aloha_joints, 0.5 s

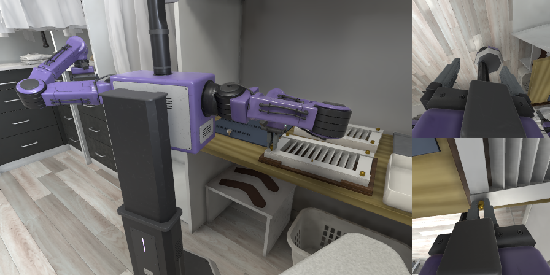R joints 109 100 62 137 -66 -104 82, 330 -354 78, 0 0 -100, -20 -98 0, 16. L joints 90 141 121 125 -7 -153 103, 147 535 290, 0 0 -100, 77 -64 0, 94. Torso joints 810. Base. Camera -625 -489 528, 82 40 -40, 43 -90 -2
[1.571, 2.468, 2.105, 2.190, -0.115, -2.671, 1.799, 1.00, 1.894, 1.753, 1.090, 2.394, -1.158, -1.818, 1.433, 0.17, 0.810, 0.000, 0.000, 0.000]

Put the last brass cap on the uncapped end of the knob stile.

[1.570, 2.468, 2.106, 2.190, -0.115, -2.670, 1.800, 1.00, 1.883, 1.748, 1.065, 2.387, -1.200, -1.778, 1.416, 0.00, 0.810, 0.000, 0.000, 0.000]
